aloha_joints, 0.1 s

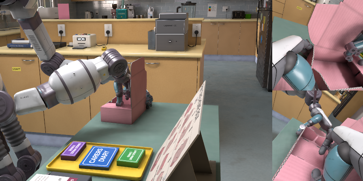R joints 33 19 -28 104 56 -77 -41, 587 8 849, 4 12 -99, 24 96 12, 28, tips 25 24 133, 25 89 135, 8 55 95. L joints 17 30 -15 95 86 -49 2, 597 132 807, -15 -83 -54, -98 19 -1, 119, tips 21 18 149, 30 -138 146, 8 -137 152. Torso joints 540. Base. Camera 819 -1329 1269, -13 96 -26, 99 13 -2
[0.298, 0.531, -0.259, 1.653, 1.500, -0.858, 0.040, 1.00, 0.021, 0.018, 0.149, 0.030, -0.138, 0.146, 0.008, -0.137, 0.152, 0.569, 0.340, -0.497, 1.812, 0.980, -1.335, -0.713, 0.23, 0.025, 0.024, 0.133, 0.025, 0.089, 0.135, 0.008, 0.055, 0.095, 0.540, 0.000, 0.000, 0.000]

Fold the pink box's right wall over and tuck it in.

[0.299, 0.528, -0.265, 1.654, 1.493, -0.858, 0.046, 1.00, 0.020, 0.000, 0.152, 0.030, -0.131, 0.149, 0.006, -0.123, 0.154, 0.559, 0.376, -0.459, 1.858, 1.025, -1.347, -0.711, 0.17, 0.026, 0.032, 0.129, 0.025, 0.089, 0.135, 0.008, 0.054, 0.093, 0.539, 0.000, 0.000, 0.000]
